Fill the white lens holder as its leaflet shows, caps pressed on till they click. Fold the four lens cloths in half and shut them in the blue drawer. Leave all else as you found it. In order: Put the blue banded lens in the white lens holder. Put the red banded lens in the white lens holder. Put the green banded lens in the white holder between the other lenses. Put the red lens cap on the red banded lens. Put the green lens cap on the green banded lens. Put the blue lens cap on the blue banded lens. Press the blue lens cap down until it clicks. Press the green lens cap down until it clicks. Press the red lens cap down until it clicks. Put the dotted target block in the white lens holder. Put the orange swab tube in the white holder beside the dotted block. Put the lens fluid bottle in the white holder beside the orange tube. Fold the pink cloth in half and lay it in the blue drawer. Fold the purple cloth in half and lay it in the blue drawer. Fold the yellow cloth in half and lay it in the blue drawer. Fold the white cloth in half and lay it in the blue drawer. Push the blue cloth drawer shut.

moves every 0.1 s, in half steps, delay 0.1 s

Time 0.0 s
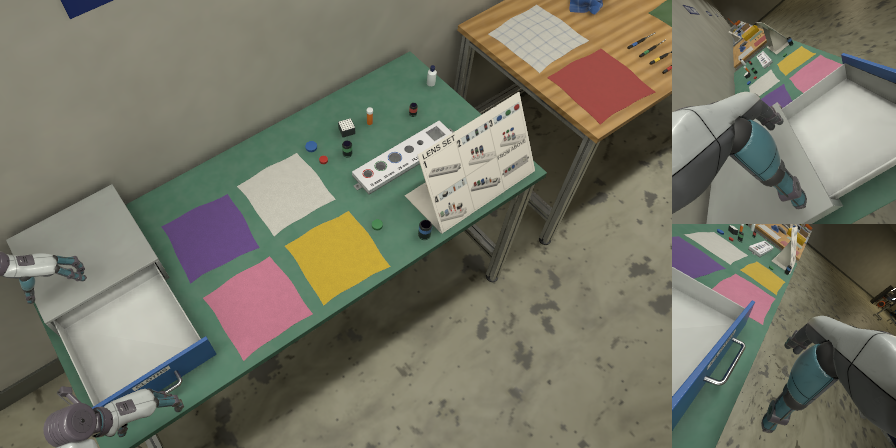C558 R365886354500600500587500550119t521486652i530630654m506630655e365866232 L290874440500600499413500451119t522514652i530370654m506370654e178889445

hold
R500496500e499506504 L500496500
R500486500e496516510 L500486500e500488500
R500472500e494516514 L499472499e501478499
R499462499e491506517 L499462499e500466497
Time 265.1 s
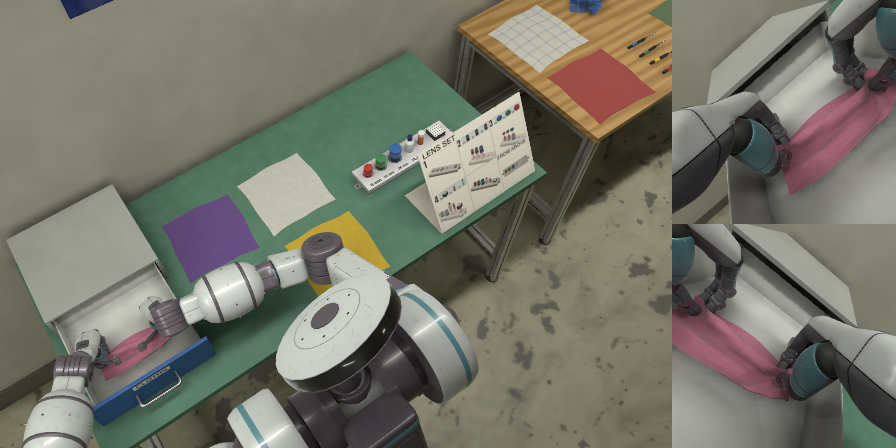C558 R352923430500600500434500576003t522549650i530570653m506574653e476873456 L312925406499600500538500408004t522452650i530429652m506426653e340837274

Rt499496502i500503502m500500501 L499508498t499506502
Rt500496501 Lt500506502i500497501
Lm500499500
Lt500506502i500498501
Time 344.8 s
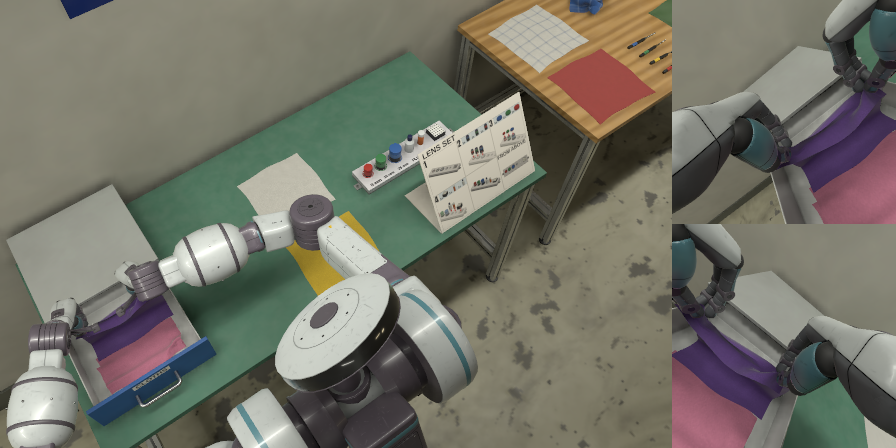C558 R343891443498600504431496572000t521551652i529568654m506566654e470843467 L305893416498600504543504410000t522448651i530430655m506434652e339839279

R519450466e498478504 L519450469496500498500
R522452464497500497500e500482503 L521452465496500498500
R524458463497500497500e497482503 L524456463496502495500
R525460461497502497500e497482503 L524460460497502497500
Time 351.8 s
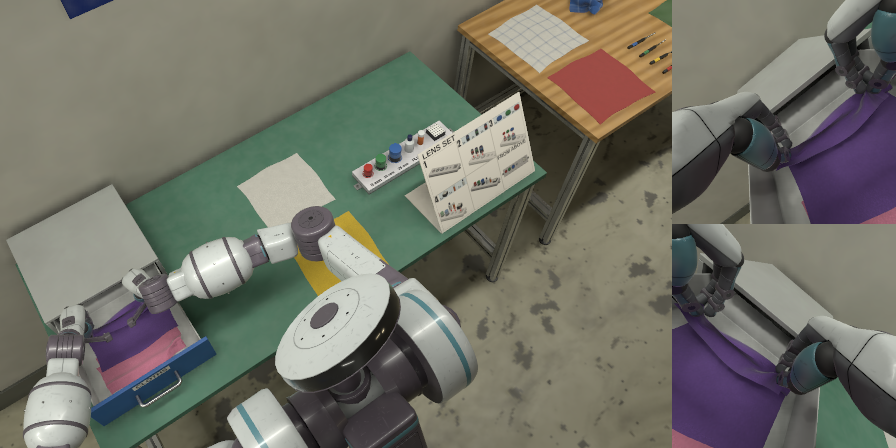C558 R339912449491599512431485571000t521550653i530567655m506566654e472853464 L302913422491599512544515411000t521448652i530431655m506433653e341848281

R518518478497500497500 L521520475t502491497m500501500
R518518475t502513496m500495498 L521518475497500497500t502490497i500511496
R521516475496498498500 L520518474497500497500m500502500
R520514476496498498500t502514495i500491496 L518514475497500497500i500512496
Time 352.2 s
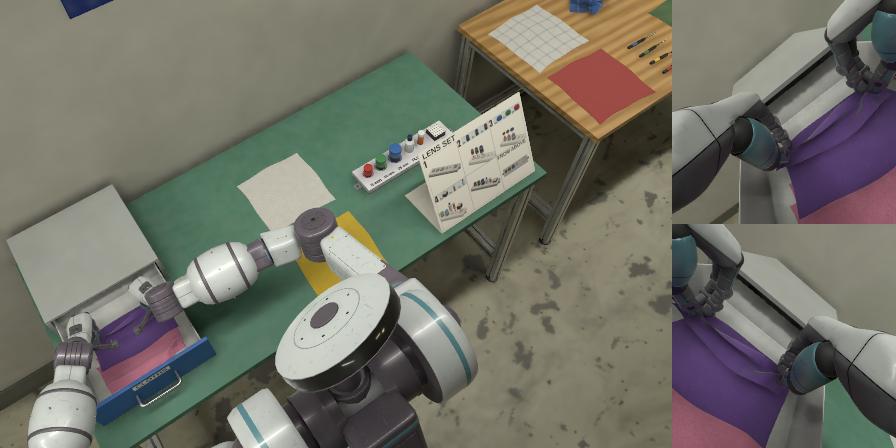C558 R343916444492599511431487571000t521550653i530567655m506566654e473856464 L306917417492599510545513412000t521449652i530431655m506433653e342846277

R516512479497500497500i500490496e504504502 L518512478496500498500t502489496
R512508483t502515495 L515508483t502488496m501502499e500486490
R507506489499500498500 L508506488i499513495
R503502495t502515495i499489496 Lt502487495
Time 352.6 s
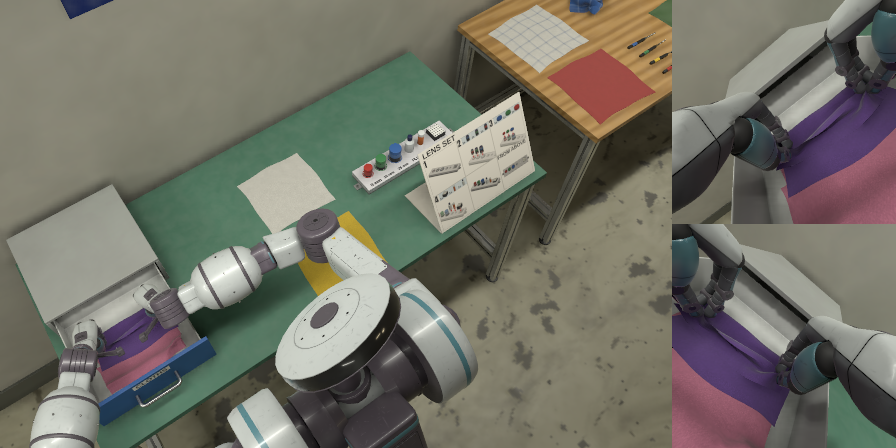C558 R347918440494599509430489571000t521551653i530567655m506565655e475857465 L310920413494599508545510411000t521449652i531431656m506434653e342845274

Rm500494497 Lm500503499
R500500500t502516494 L500500500t502486495
Ri499488495 Li498513495
Rt502517494 Lt502485495i498514495
hold
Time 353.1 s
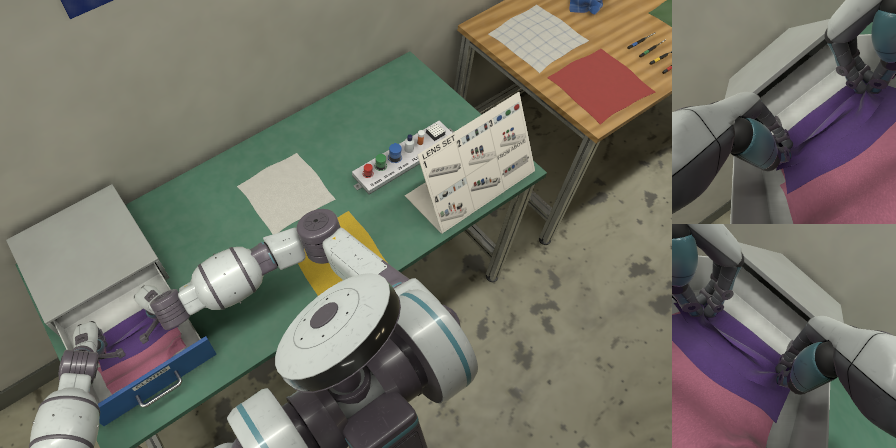C558 R347919439494599508430490571000t521551653i530567655m505565654e475857465 L310920412494599508545510411000t521449652i530431655m506434653e342844273

Rt502518493 Lt502484494
Ri500487495m501494497 Li499515494m500503498
Lt503483494m500504498
Ri499487495 Li499516494
Rt502519493m501493497
Ri498487495 Lt503482493
Rt503520493
Ri500486494 Lt503481493i500517493
Rt503520492
Rt503521492i499485494m500492496
Lt503480492
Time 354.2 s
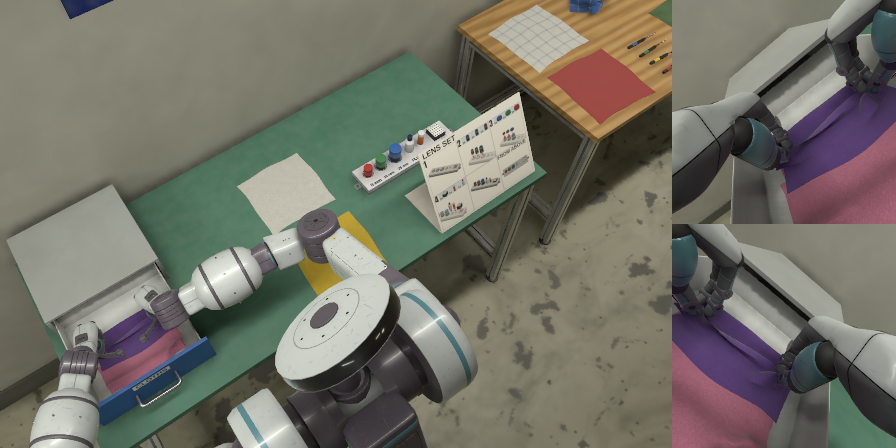C558 R347919439494599508430490571000t521551653i531567655m506566655e475857465 L310920412494599508545510411000t521448653i530431656m505435653e342844273

hold
Ri500485494
hold
Lm501505498
hold
hold
Li498517493
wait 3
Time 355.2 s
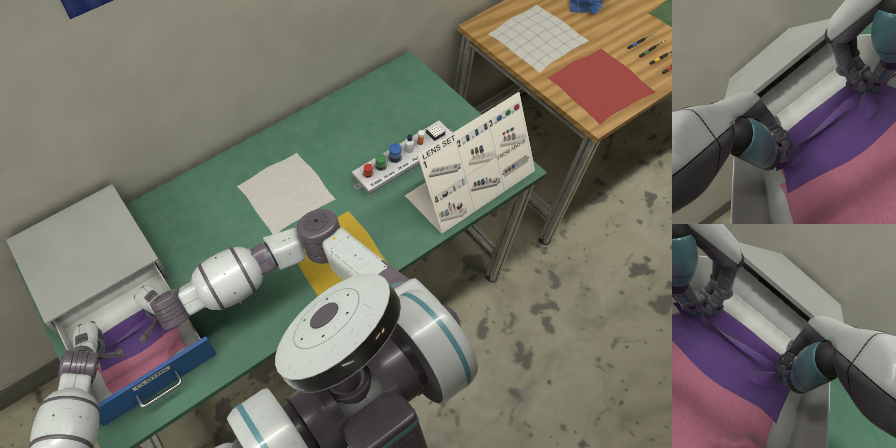C558 R347919439494599508430490571000t521551653i530566655m506565655e475857465 L310920412494599508545510411000t520448652i530431656m506435653e342844273

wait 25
R500494500 L502494499
R502486499 L503486500
R503482500 L503482500
R503484500 L504484499
hold
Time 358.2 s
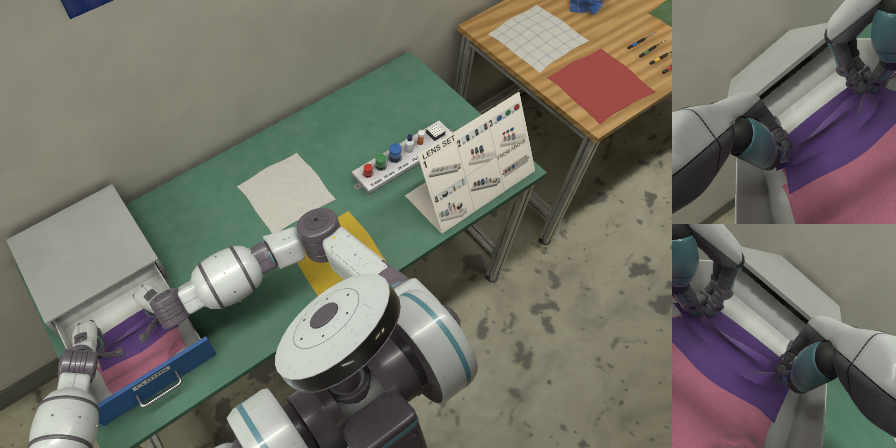C558 R348917439494599508430490571000t521551653i530566655m506565655e475857465 L310918412494599508545510411000t520448652i530431656m506435653e342843273

L500496500
R500500500
R500500500
hold
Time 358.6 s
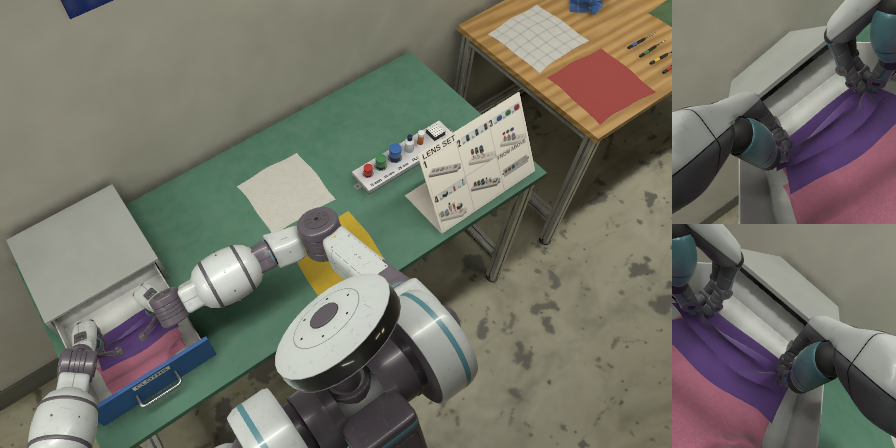C558 R348915439494599508430490571000t521551653i530566655m506565655e475856465 L311917412494599508545510411000t520448652i530431656m506435653e342842273

hold
Rt502514494i499491496m500497497 Lt503487495i500512495m500500499
Rt501495499i499507500m500510500 Lt502506499i500495499m500488501
Rt501479501i499517501m500518500 Lt501522501i500481499m500484500
Rt501472501i500522500m500524500 Lt501526502i499483500m500479501
Rt500477501i500520500 Lt500523501i500482500m500485500
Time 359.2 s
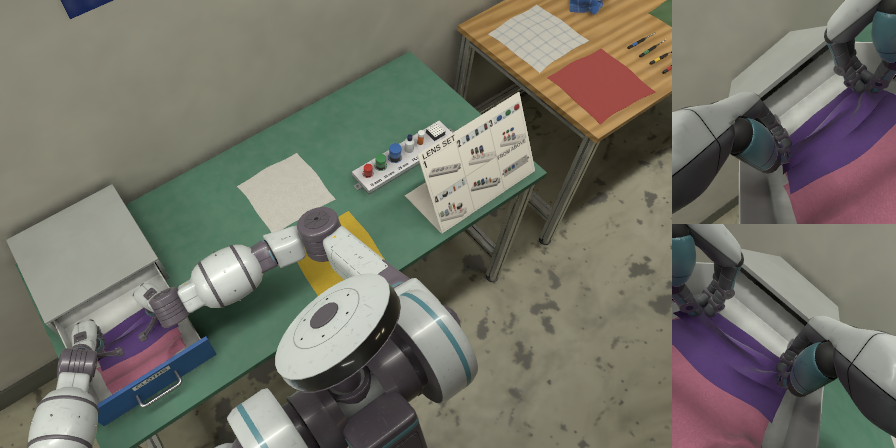C558 R348915439494599508430490571007t521547652i530573655m506574654e475856465 L311917412494599508545510411007t522453652i530426654m506425654e342842273

Rt500489500i500510499 Lt500511500m500490501
hold
Lt500501500i500499500
Rt500501500
